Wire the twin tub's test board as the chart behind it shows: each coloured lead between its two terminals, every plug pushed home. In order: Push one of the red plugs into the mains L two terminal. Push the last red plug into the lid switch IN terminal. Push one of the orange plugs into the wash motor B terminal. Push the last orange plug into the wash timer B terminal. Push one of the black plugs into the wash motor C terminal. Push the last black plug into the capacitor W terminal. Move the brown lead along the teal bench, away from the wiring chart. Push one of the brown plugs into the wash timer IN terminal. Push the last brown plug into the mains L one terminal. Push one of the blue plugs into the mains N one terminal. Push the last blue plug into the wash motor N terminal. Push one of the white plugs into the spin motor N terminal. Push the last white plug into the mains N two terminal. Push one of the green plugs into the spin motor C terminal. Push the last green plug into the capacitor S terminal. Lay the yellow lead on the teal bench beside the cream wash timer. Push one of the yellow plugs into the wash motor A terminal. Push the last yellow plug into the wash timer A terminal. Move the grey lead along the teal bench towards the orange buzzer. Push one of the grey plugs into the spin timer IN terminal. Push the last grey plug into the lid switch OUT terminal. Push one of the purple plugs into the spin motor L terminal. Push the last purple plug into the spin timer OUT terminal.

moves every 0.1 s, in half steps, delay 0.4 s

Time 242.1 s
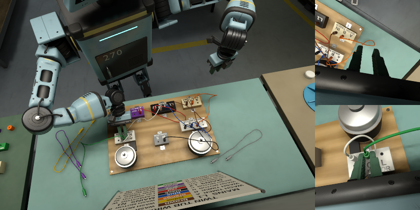C560 R448716330511574433401499484012e383648326 L560670394493599513589500545023e580612462

R498510501
R498502501505500501510
R498502501505500501507
hold
R500498500500500500500
R499494503
R497478515
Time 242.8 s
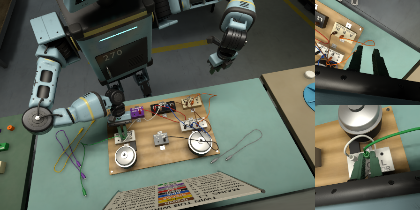C560 R448716330510574434401499484013e383648326 L560671394493599514589500545023e580612462

R497452527500500500504e507478496
R497422530e508460493
R497402523e507432492
R495402512e506416494
R499412505e502422499
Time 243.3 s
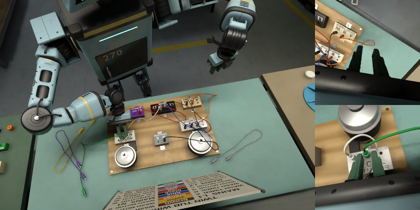C560 R448714331510575434401499484018e382648326 L560670394493599513589500545023e580612462

R499432505e501436502
R498450508e505442504
R499476505e506464503
hold
hold
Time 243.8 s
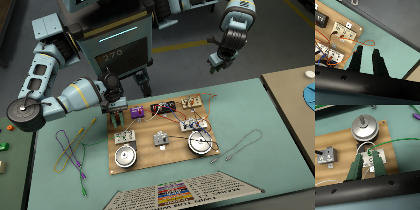C560 R447691336511575434401499483022e384631324 L560670394493599513589500545023e580612462

R500498500
hold
R500500500
B498505500
B494513500
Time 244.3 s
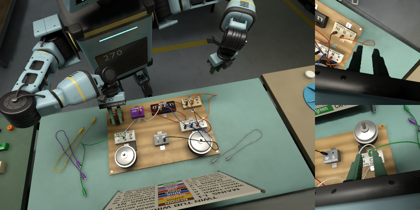C560 R447685337510575434401499484022e384623325 L560670394493599513589500545023e580612462

B491521500
B488526500
B487529500
B487529499
B489527499
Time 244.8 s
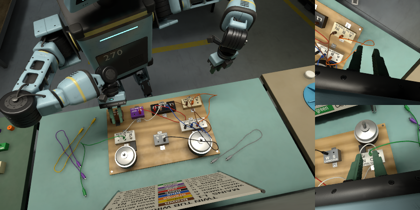C560 R448685338510575435401499484022e386623327 L561670395493599514589500545023e582612464

B491520500
B495512500
hold
hold
hold
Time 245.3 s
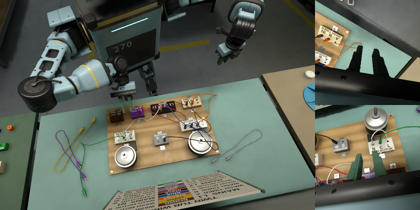C560 R458684352510575434401499484022e396623339 L572670408493599513589500545023e592612476

hold
hold
hold
hold
hold
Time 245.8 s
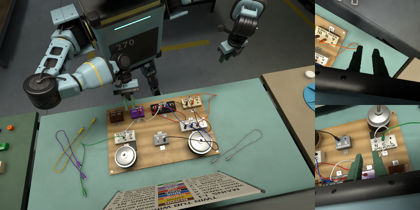C560 R460684353510575435401499484022e398623342 L573670410493599514589500545023e594612478

R481502476500500500506
R462502450501504497500
R443504427507518480500
R434506414512534461500e347520538
R432506410516546451500e349524551
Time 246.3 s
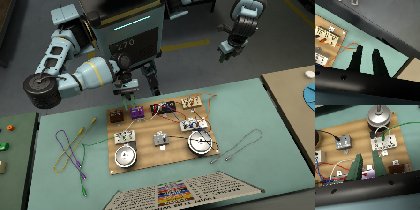C560 R460684354510575434401499484022e398623342 L574670410493599514589500545023e594612478

R435502415516550449500e372524558
R440504421519550449500
R446502427520550451500
R447504429523550452500
R449504432521550453500
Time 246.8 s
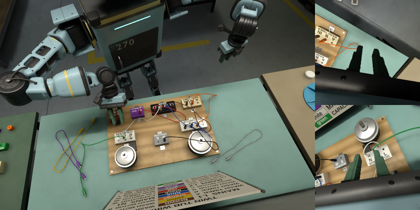C560 R446685335514577438403523507028e366627349 L574670410493599513589500545023e594612478

R450504434522552455500
R452502433525552455500
R452502433528554456500
R450502434526554457500
R450504434527552459500
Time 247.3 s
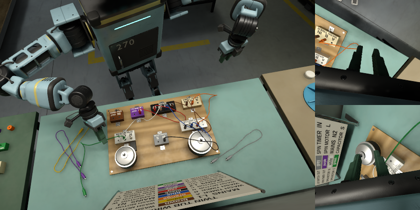C560 R431687315522581445436554554028e345632363 L574670411493599513589500545023e594612478

R446506432530552460500
R447512429531554461500e504496495
R448522431530554464500
R453540435530554464500
R454564441531552466500
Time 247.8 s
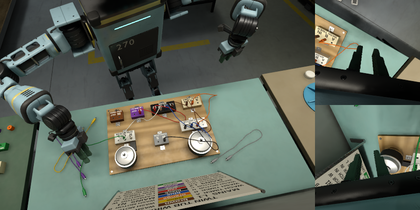C560 R417688297529583452494551586028e339634368 L574670411493599513589500545023e594612478

R465576451530546471500
R474578464524538477500
R481566476515524486500
R485548483506512494500
R493526492
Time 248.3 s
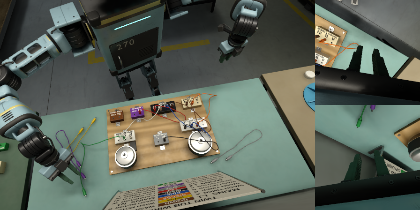C560 R404697279537584461551517584028e343635364 L574670411493599513589500545023e594612478

R497510499500500500500
R500500500
hold
R502504499
R506518494495500496500
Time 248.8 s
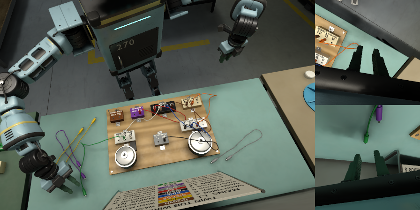C560 R399712273539584464568500573028e348641360 L574670410493599513589500545023e594612478

R513536490491498489500
R515550486486498485500
R514552485484500484500
R508548491488500488500
R502540496494500494500
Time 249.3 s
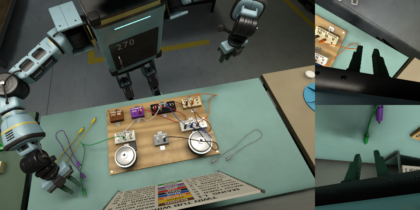C560 R400713272540584463568500573028e349641360 L574670411493599513589500545023e594612478

R502530499
R502522499
R500510500
hold
hold
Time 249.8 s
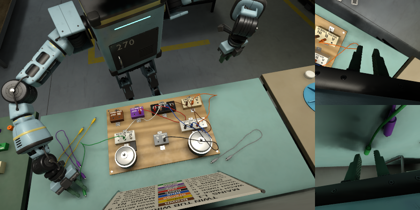C560 R402726270549575455567500574028e352651359 L574670410493599513589500545023e594612478

R498504501500500500471
hold
hold
hold
hold
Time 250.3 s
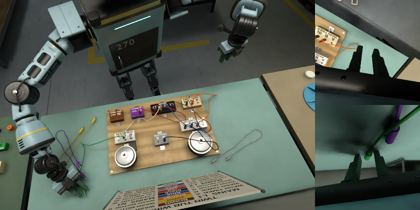C560 R403728270550574455567500574027e353652359 L574670411493599513589500545023e594612478

hold
hold
R505476501
R510444506499498503500
R514404508488488512500
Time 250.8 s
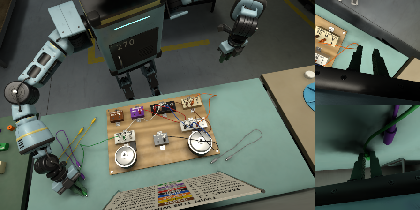C560 R402728270550574455567500574012e352652359 L574670411493599514589500545023e594612478

R517386513478474522500
R523376516470464532500
R533382520467460538500
R551402533466458541500e485462511
R573426546464456542500e497470502
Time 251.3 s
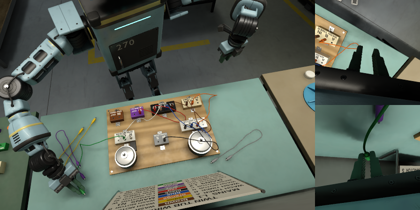C560 R405714271548574453562508578012e349645360 L574670410493599513589500545023e594612478

R587458554463456544500
R591482556466456545500
R592496558467456547500
R592500558467456547500
R591502556470456548500e555490459
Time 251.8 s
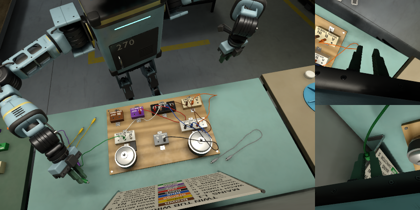C560 R418688280540574446519550584012e343634364 L574670411493599514589500545023e594612478

R588502555471456549500e564484456
R591502556472456551500e581484453
R591504556475458552500e591484454
R592502558476458554500e604480456
R593502560476458554500e616478460
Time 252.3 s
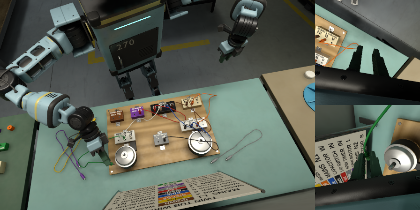C560 R443687295531573439461568562011e353633356 L574670411493599514589500545023e594612478

R599502563478458554500e633474466
R603504565478460554500e646472477
R602512563482464552500e650478491
R599524563484466549500e651490505
R585538555487472542500e629506515
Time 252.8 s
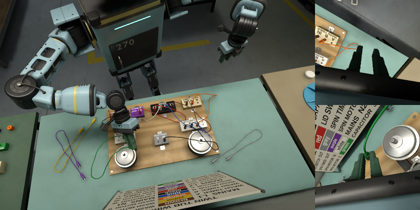C560 R467688311522570432414547521011e378628344 L574670410493599514589500545023e594612478

R567550544490478531500e605518517
R545544529496486516500
R528540521500494507500
R515518510499498503500
hold
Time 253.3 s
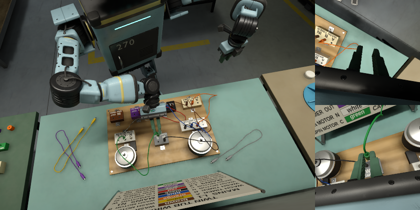C560 R493694327513567427401506488012e417624343 L574670411493599513589500545023e594612478

hold
R500500500
R496500498
R481504488
R467510475
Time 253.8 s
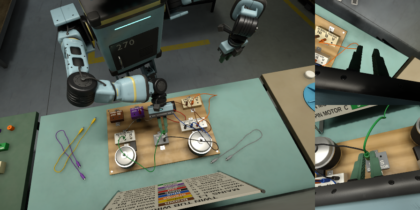C560 R498700330512567427401500484012e428628346 L574670411493599513589500545023e594612478

R464526474498500501500
R472542479
R485544490
R496536498e505518501
R500528500
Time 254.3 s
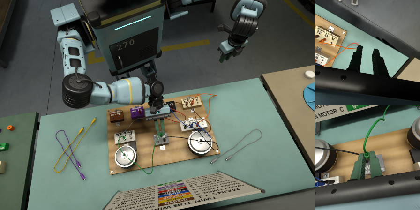C560 R494702327512567427401500484012e424629344 L574670411493599513589500545023e594612478

R500522500
R500520500
R500520500
hold
hold
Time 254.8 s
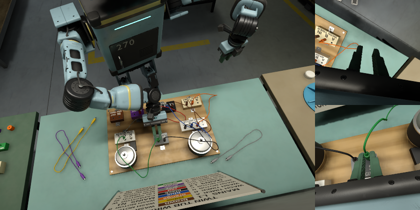C560 R491712325512567426401499483012e422634344 L574670411493599513589500545023e594612478

hold
hold
hold
hold
R500514500
R500520500
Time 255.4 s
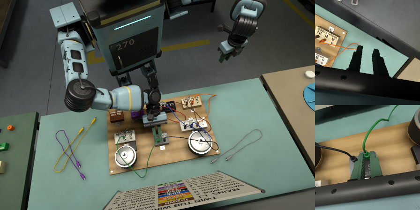C560 R491714325511566426401499484011e423636344 L574670411493599514589500545023e594612478

R500524500
R500526500
R500522500
hold
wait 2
R500510500
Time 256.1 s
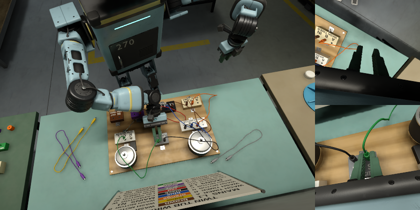C560 R491715325512565425401499484011e423638344 L574670411493599513589500545023e594612478

R501504502508498502510
R501502502505500501507
hold
hold
R498494504
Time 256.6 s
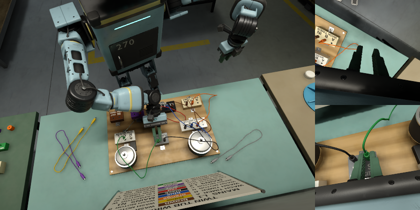C560 R491715325512565425401499484011e423638344 L574671411493599514589500545023e594612478

R495480519
R493458536e497468499
R487430549e495450499
R477412553502500499504e480440498
R455408526506506494500e445440493
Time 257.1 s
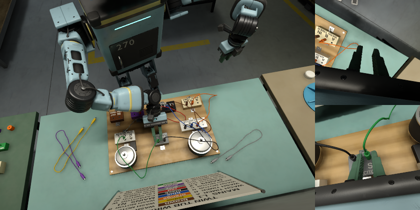C560 R490715326511567426401499484018e423637344 L574670411493599513589500545023e594612478

R434410490512512488500
R407438468518518483500
R391468459522522478500e348486501
R383490457525526476500e342500515
R383498457525530476500e341512530
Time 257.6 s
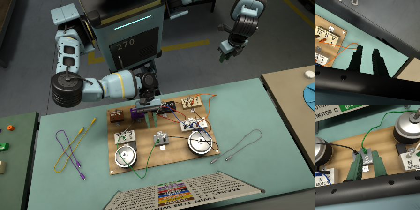C560 R483694335512568428401503486022e417624343 L574670411493599513589501545023e594612478

R381502458527534475500e348518545
R381504458529536474500e359520556
R383504457530538476500e375522564
R383502457531538477500e393522567
R384502459532540479500e413520565
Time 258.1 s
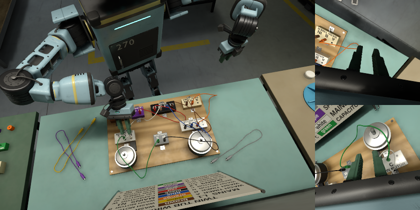C560 R453687324512580441404524512022e377621345 L574670411493599513589500545023e594612478

R383504457533542481500e430520559
R382500456531544482500
R383502457531544486500
R383506457531544489500
R383504457529542490500
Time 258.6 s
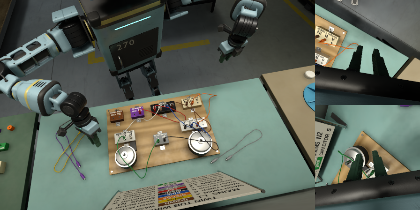C560 R421688313513591461422533553022e346627362 L574670411493599514589500545023e594612478

R383512457528540493500
R388524459526540497500
R403552464525538499500
R420578470522534499500e526502469
R443588478516526500500
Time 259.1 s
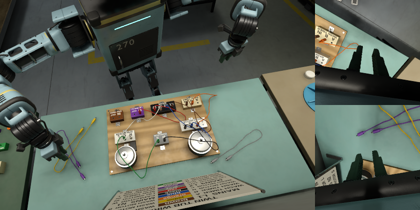C560 R389689301514598483454521586022e336631372 L574670411493599513589500545023e594612478

R460582484513520502500
R474568492508512502500
R483548494503506501500
R491526496
hold
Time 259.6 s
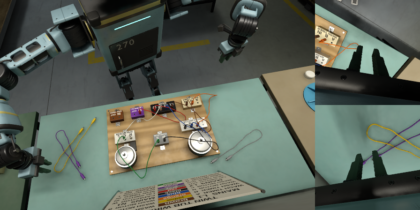C560 R368706294513599499483503598022e340632367 L574670410493599513589500545023e594612478

hold
hold
R503518501501506502500
R504538502501512502500
R505550504500516500500
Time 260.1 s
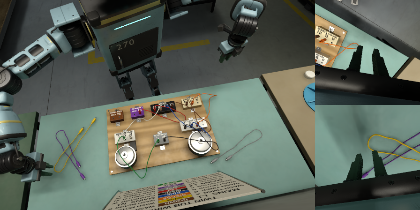C560 R365715292513599502487500599022e344635363 L574670411493599513589500545023e594612478

R504550502498516501500
R503544501498510501500
R503536501500504500500
R500526500
R499518498
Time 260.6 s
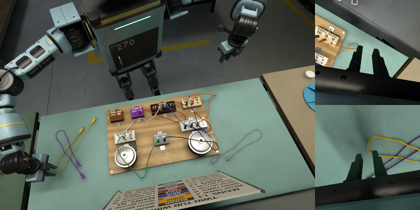C560 R365723293512599501496500600022e345637362 L574670410493599514589500545023e594612478

R500508500
R500506500500500500477
hold
hold
hold
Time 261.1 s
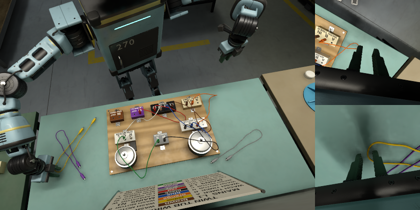C560 R366730293512599500499500600023e348640360 L574670411493599513589500545023e594612478

hold
hold
hold
hold
R502482496
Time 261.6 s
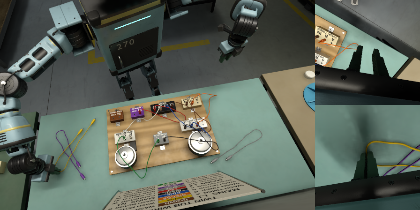C560 R366730293512599501499500600003e348640360 L574670411493599513589500545023e594612478

R503452498
R504420502497502502500
R503400510493502504500
R506384515487504505500
R509378520482508506500
R512378521477510509500
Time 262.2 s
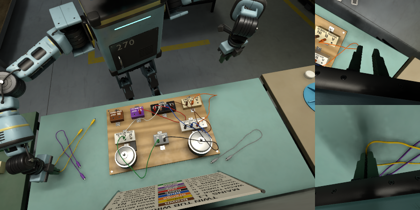C560 R366725293512599500499500600003e346638362 L574670410493599514589500545023e594612478

R512374521474512511500
R511374519473512509500
R512370516470512508500
R509372508468512509500
R506370499468512509500
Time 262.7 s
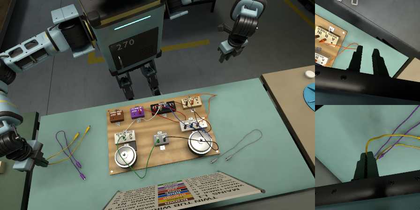C560 R368695297506599485504515599003e333632375 L574670411493599513589500545023e594612478

R501370486468512509500
R499374478470512508500
R496380470474510506500
R494396466478508506500e517470474
R494412466481506504500e516470477
